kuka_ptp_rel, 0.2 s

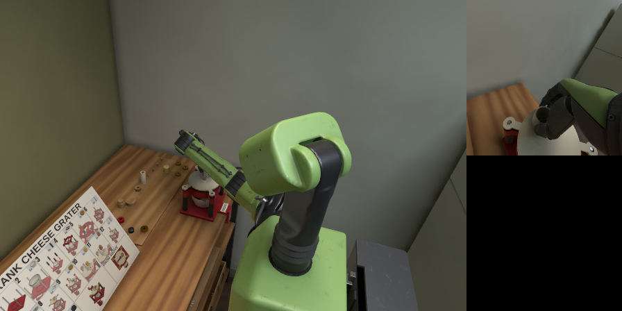R joints 33 50 56 -103 119, 411 -691 1026, 16 -25 -95, -84 -54 0, 31, tips 15 22 125, 24 68 125, 6 69 125, -10 43 56. Torso joints 808. Base. Camera 77 369 1849, 18 -81 -56, -96 -27 9

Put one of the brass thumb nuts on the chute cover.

PTP_REL {A1 -0.17, A2 -0.07, A3 -0.12, A4 0.23, A5 0.15}
GRIP(16.4)
